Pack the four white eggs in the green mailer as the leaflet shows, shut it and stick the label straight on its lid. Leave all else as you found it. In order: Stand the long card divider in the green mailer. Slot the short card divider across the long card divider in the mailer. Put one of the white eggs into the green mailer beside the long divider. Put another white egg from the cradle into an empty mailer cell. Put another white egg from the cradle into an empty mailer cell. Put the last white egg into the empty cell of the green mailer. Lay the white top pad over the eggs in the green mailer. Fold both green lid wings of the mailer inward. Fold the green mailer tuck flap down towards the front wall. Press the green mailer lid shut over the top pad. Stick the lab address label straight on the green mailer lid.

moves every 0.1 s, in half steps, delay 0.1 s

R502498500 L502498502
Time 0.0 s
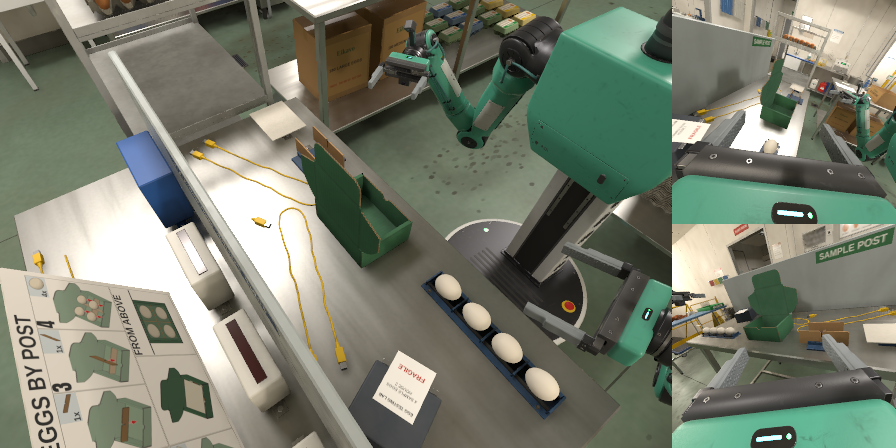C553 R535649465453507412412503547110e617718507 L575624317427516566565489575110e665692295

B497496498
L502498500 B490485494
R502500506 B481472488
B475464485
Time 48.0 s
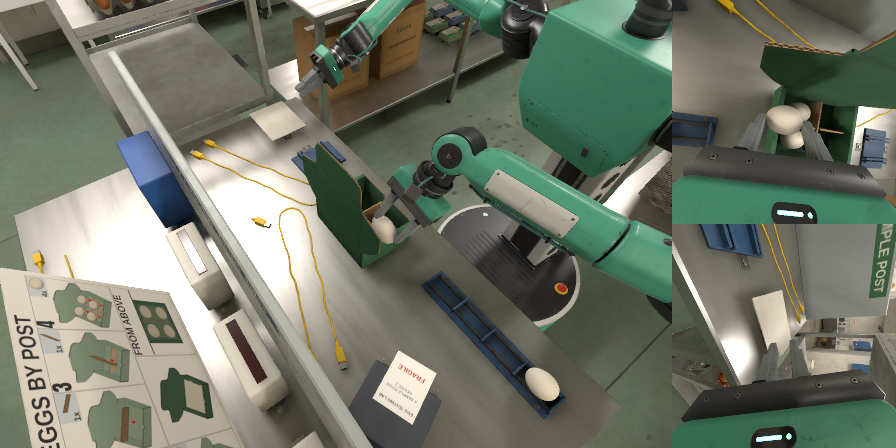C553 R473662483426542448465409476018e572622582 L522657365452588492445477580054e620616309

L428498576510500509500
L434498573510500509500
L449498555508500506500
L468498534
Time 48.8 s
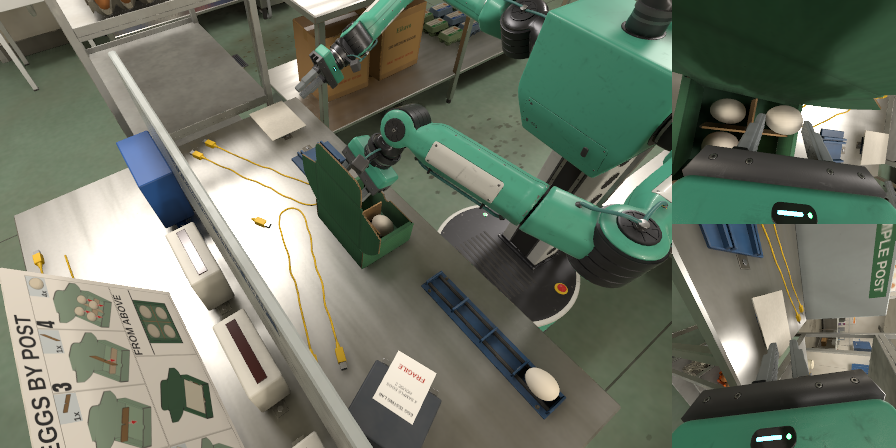C553 R473662483426542448465409476018e572622582 L501657386447585500446466577054e603619326

hold
hold
L502506502
L502516504
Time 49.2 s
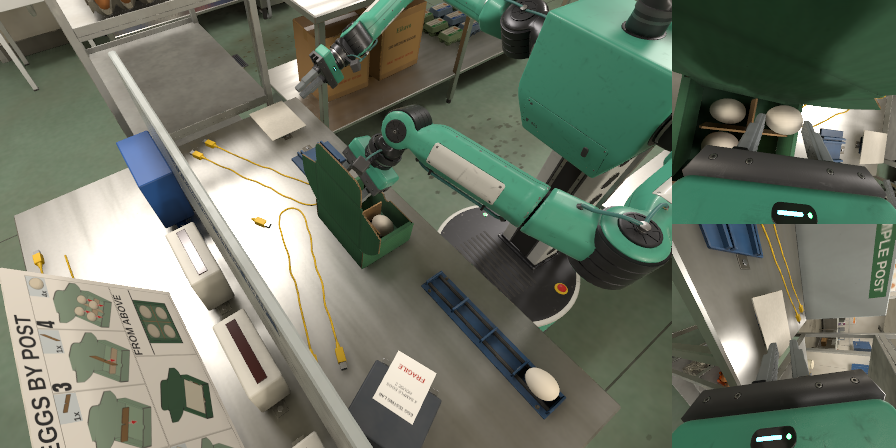C553 R473662483426542448465409476018e572622582 L501657386446584501447465577054e603619326

L500526504498502500500
L500532504
L504532500e498512502
L506526496
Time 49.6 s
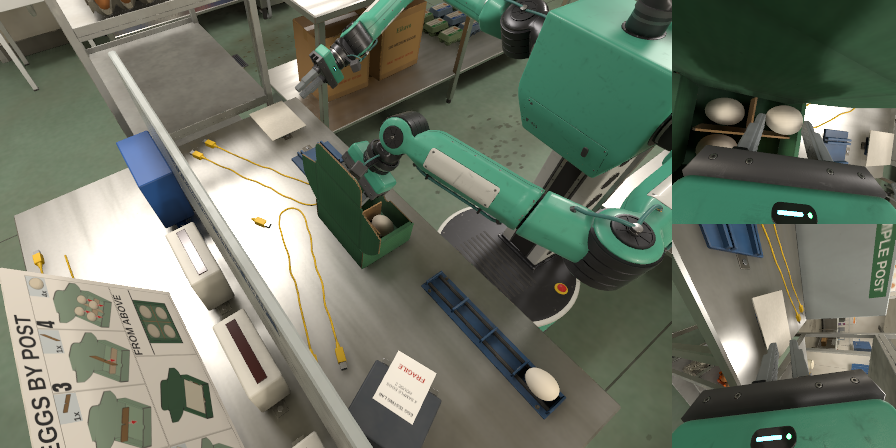C553 R473662483426542448465409476018e572622582 L501662387447585501447466578054e602622326

L509514490
L511508489498500500500
L511504487496500498500
L511504491492500494500
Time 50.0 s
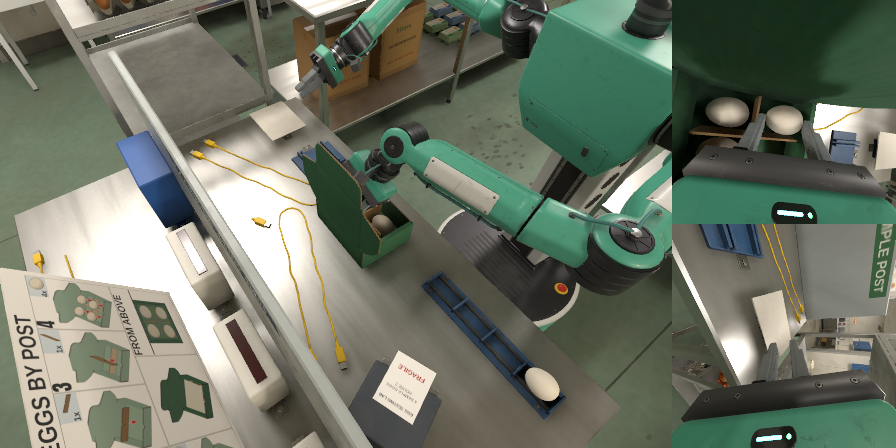C553 R473662483426542448465409476018e572622582 L502667385447585500447467578054e603623325

L506504494486500491500
L504506498481500487500
L502508500479500485500
L502508500477500485500
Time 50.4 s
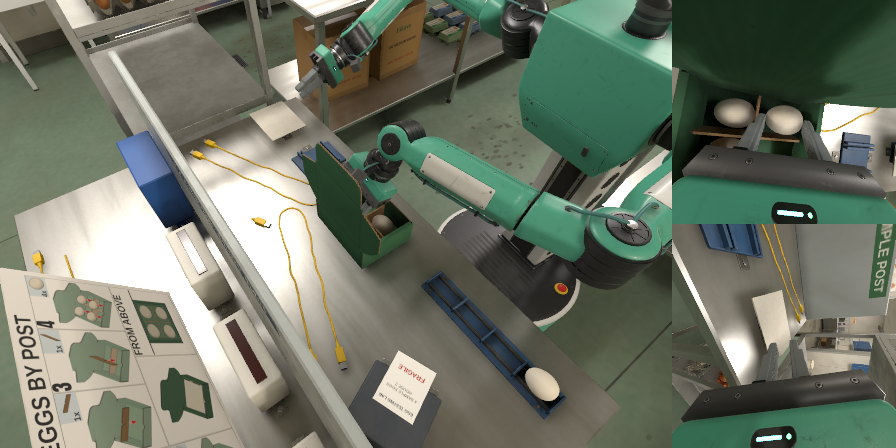C553 R473662483426542448465409476018e572622582 L503668384452587492445477581054e601621328

L502508500479500487500
L504508500481500487500
L504512500486500491500
L502514500492500496500
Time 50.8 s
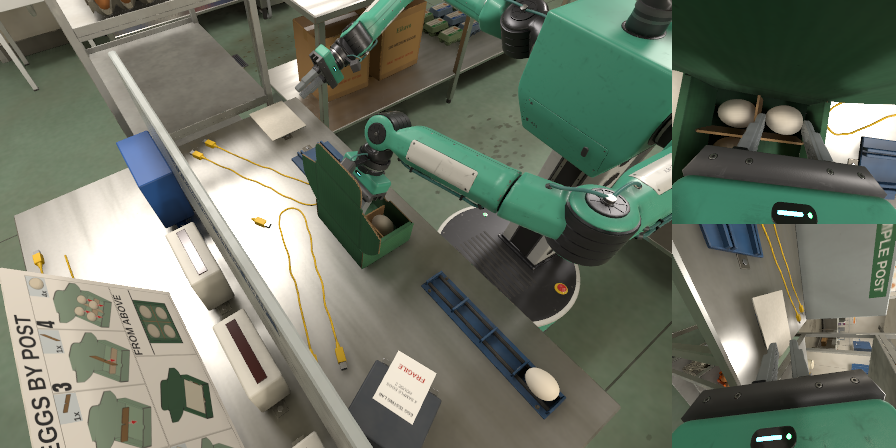C553 R473662483426542448465409476018e572622582 L503671384462590478444496583054e596618336

L502512498
L502508500
hold
hold
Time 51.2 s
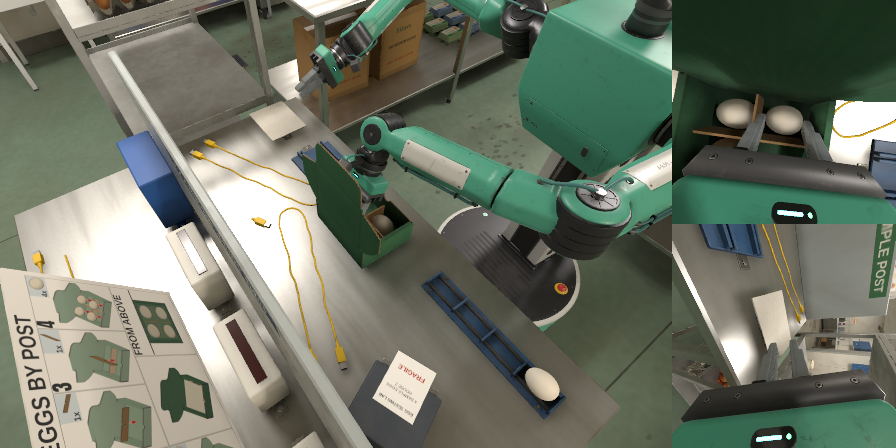C553 R473662483426542448465409476018e572622582 L502674384464590475444500583054e595619338

hold
L502498500500500500503
hold
L504494500
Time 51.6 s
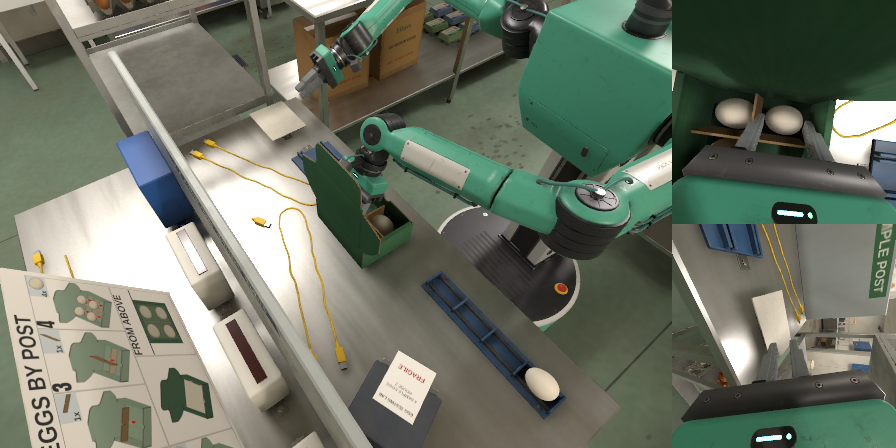C553 R473662483426542448465409476018e572622582 L502674384464590475444500583057e595619338

L504488500
L502474500
L502456500
L508444492500502500506
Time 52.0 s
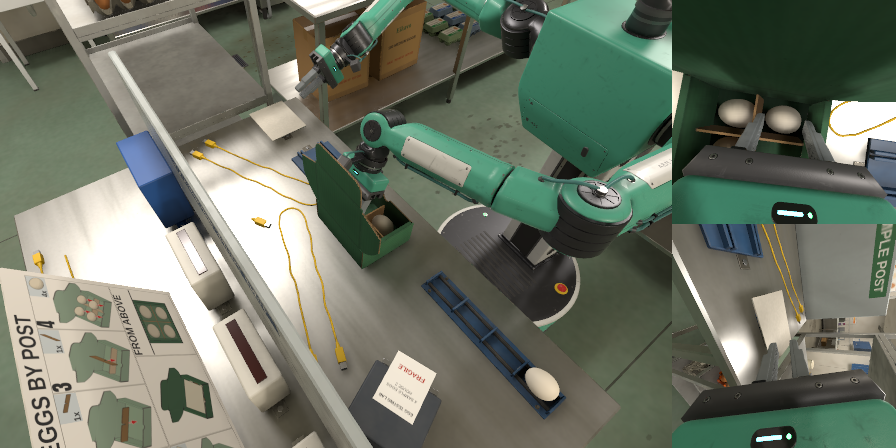C553 R473662483426542448465409476018e572622582 L502670385464590475444500583057e595618338

L521438481
L538442462
L555456443
L568474426
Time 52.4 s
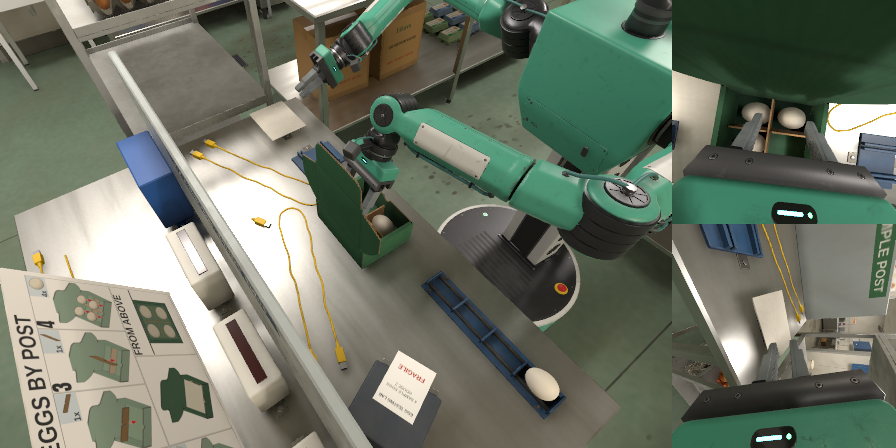C553 R473662483426542448465409476018e572622582 L508658379463590475445500583063e598612334

L576490420
L579496418500498500500
L581500416e576498424
L581500416e580500428
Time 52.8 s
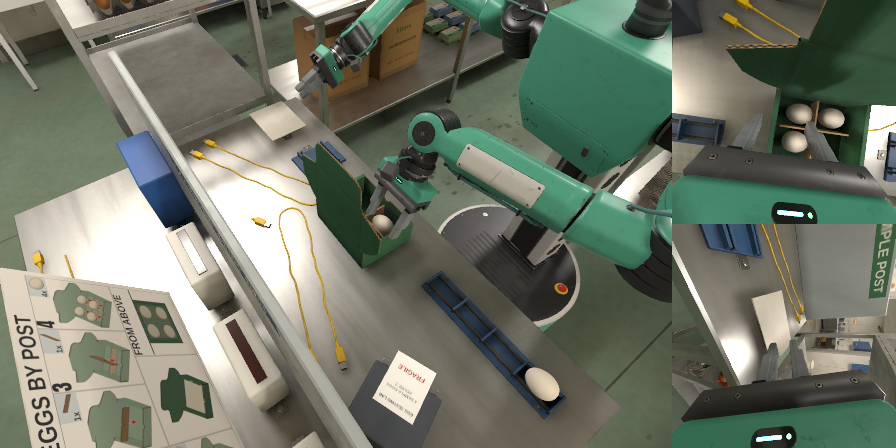C553 R473662483426542448465409476018e572622582 L523657363463590475444500583063e612610317

L581502416500500500500e586500433
L579502418e590504437
L579502418
L581500416
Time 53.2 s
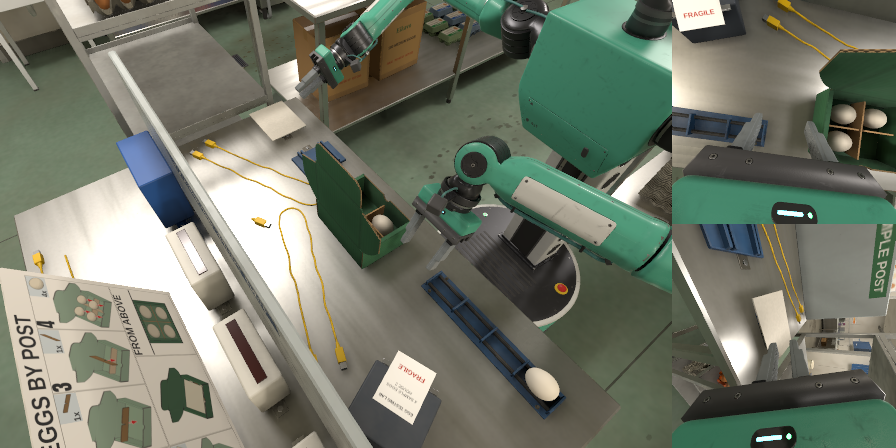C553 R473662483426542448465409476018e572622582 L539657345463589475444500583063e630610302

L581502416
L581502416
L579502418
L579502416500498500500e606508472
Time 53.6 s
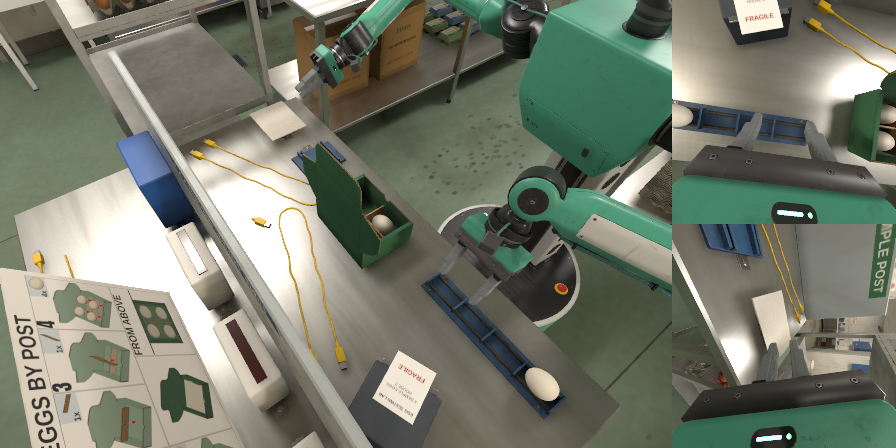C553 R473662483426542448465409476018e572622582 L556658328463590475444500583063e652613291

L579500416
L581500418
L581502418
L579502418498500502500
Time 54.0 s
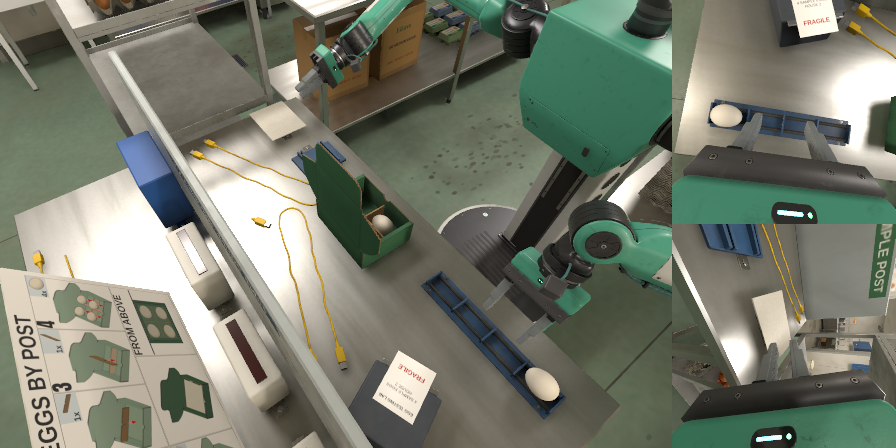C553 R473662483426542448465409476018e572622582 L572658310463589475443500582063e675615287

L576502420
L564500433
L547500452
L527500473
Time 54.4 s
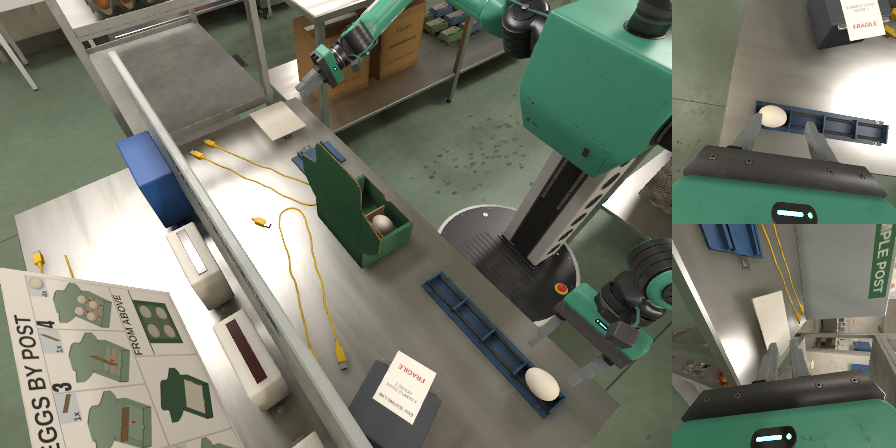C553 R473662483426542448465409476018e572622582 L586659295462589474444500583063e696619287

hold
L504498498
hold
L502498500
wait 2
L500508500
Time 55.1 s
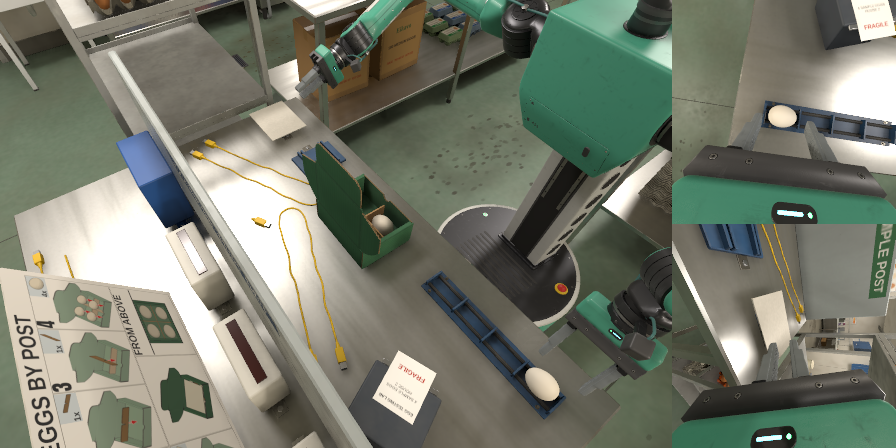C553 R473662483426542448465409476018e572622582 L588659293462589474443500582063e700620288

L498520498502500498500
L496534496e490498499
L496544496502500498500
L498544498
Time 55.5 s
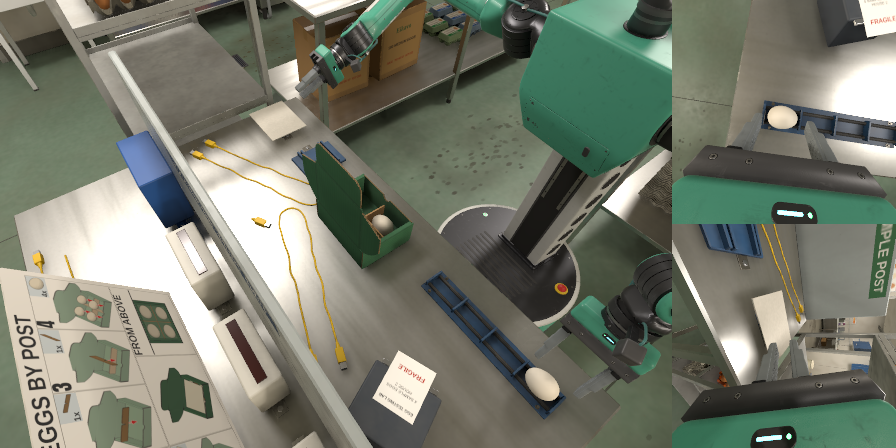C553 R473662483426542448465409476018e572622582 L588663292463590475443500582063e699620287

L502540500
L502530500
L502518500
L502508500
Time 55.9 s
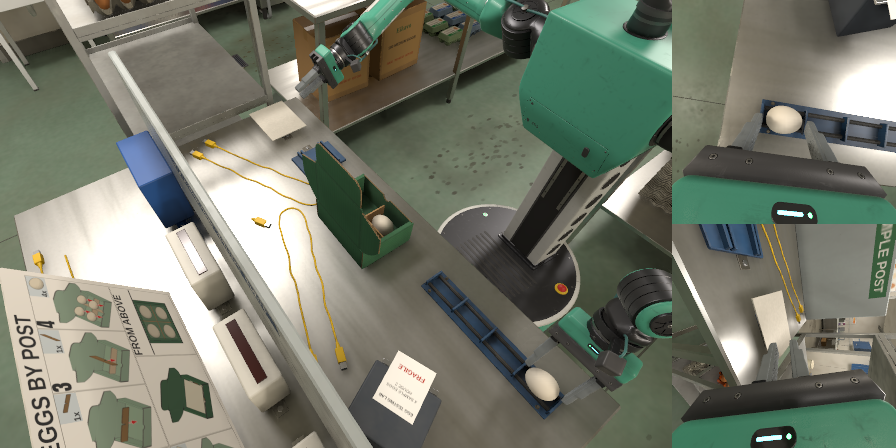C553 R473662483426542448465409476018e572622582 L587671292464590475443500582063e699622287

hold
hold
L502498500500500500497
hold
hold
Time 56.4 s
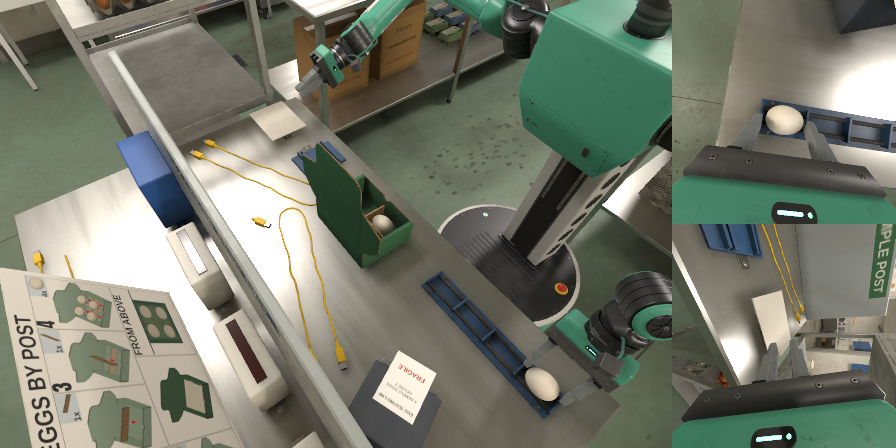C553 R473662483426542448465409476018e572622582 L587673292464590475443500582062e699622287

L502498502500500500497
hold
L502498500500500500497
hold
